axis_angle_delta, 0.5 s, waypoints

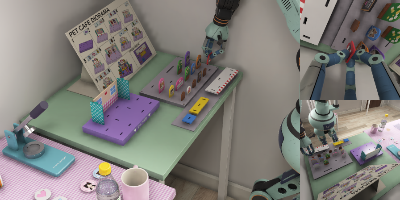R 391 -346 73, 23 1 -97, 96 -16 23, 0, tips 0 -10 146, 5 5 145, -5 4 146. Base. Camera 16 1254 981, 31 -76 -57, -93 -35 -4

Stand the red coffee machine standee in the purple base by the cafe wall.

position: 4.4 8.1 7.0; rotation: -0.78 -0.26 0.57 0.3; gripper: 2.3; thumb: 0.0 2.2 -1.4; index: -2.4 -1.6 -2.1; middle: 2.6 -1.7 -2.3
base: 0.0 0.0 0.0
